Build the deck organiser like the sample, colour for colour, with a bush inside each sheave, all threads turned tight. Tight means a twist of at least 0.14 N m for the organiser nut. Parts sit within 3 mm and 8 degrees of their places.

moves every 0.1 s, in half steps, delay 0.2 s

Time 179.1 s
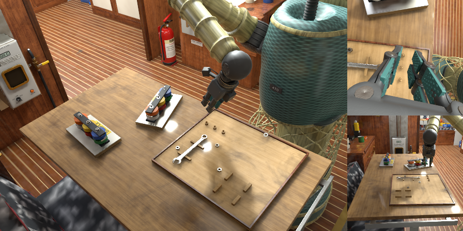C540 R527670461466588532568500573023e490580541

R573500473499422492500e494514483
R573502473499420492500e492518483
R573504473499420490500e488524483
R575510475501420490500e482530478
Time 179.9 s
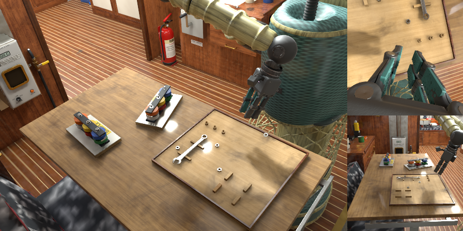C540 R559674450467593484455499589023e486591528

R531562489500466496500e487544465
R515542495500482496500e492532479
R506520499
hold
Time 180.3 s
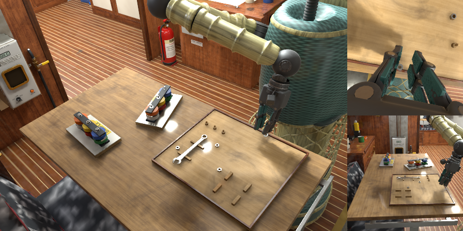C540 R568688446477594476427499569023e484600520

R500500498500500500500
hold
hold
R498504500498500502500
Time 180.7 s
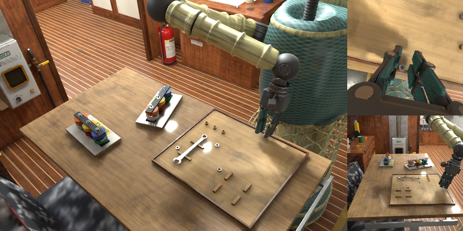C540 R569690446478594476426500568023e484601520

R498506500496500504500
R500508500495500506500
R500508500495500506500
R500508502
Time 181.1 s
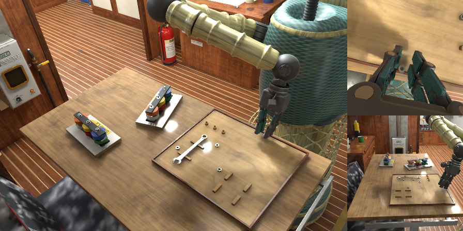C540 R569691446476594474426500568023e484600519

R500508502
R500508500
R500508498
R500508500
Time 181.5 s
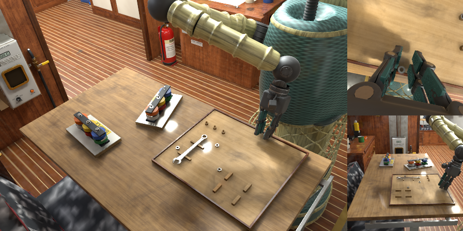C540 R568693446474593473426500568023e485600518

R500508500
hold
R500500500
hold
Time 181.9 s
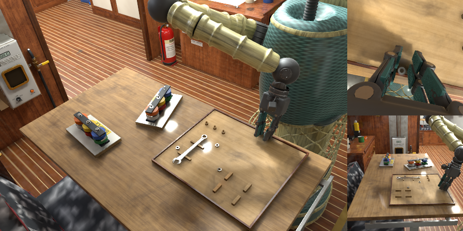C540 R568694446474593473426500568023e485600518

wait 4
R502500500500500500489
hold
R500500500
hold
hold
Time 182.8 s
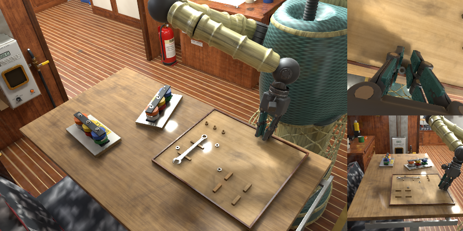C540 R569694446474593473426500568014e485600518

R500500500498500500497
hold
hold
hold
R502480500
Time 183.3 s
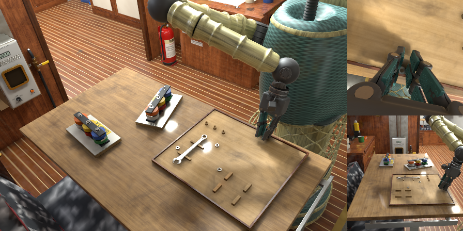C540 R568694446475592472426500568014e485600518

R500458500500502500500
R489426507500504502500e500466542
R474406518500508502500e494462564
R448412535498516504500e486464587
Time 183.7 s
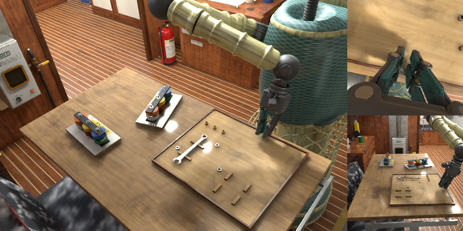C540 R568688446474592472427500568014e485595523

R427432551495524506500e480472603
R407462563493530507500e473486612
R395486572493534507500e469500614
R388498576495536510500e471506612
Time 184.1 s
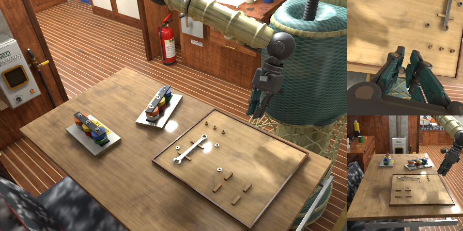C540 R556671455468591473437500577014e481590545

R388500576497536512500e475510608
R390500576497536512500e480516607
R390500576497536512500e482520605
R390500576497536512500e484524603
